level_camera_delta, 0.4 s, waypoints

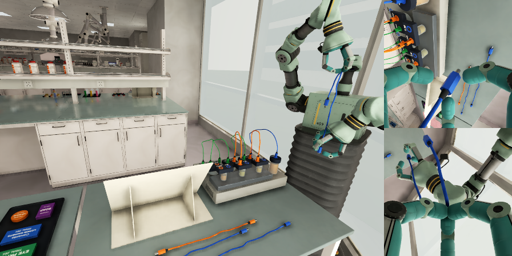R 586 13 754, 36 91 -21, 78 -42 -47, 0, tips 0 -9 133, 6 4 133, -6 3 133. L 546 331 722, -42 86 30, 74 52 -43, 40, tips 0 28 133, 24 -14 133, -25 -14 133. Base. Camera 658, 1 33 94, 100 -4 0

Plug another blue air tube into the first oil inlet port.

R500500500500500500513t500517486i479488478m521488477 L499499502500500500486t500492500i493503500m506503500 B500500500
